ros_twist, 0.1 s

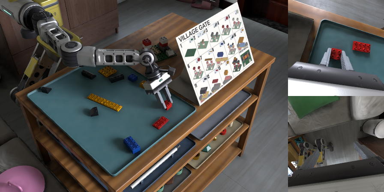R 281 -371 887, 0 0 -100, 0 -100 0, 110. L -101 836 805, -3 51 -86, 100 6 0, 31. Base. Camera 606 1448 1691, -51 -54 -67, -71 70 -2

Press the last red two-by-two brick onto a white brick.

right_twist: {linear: {x: 0.000, y: 0.000, z: 0.000}, angular: {x: 0.00, y: 0.00, z: 0.00}}
right_gripper: {position: 0.110}
left_twist: {linear: {x: -0.003, y: -0.010, z: 0.058}, angular: {x: 0.01, y: 0.00, z: 0.04}}
left_gripper: {position: 0.021}
cmd_vel: {linear: {x: 0.000, y: 0.000}, angular: {z: 0.00}}
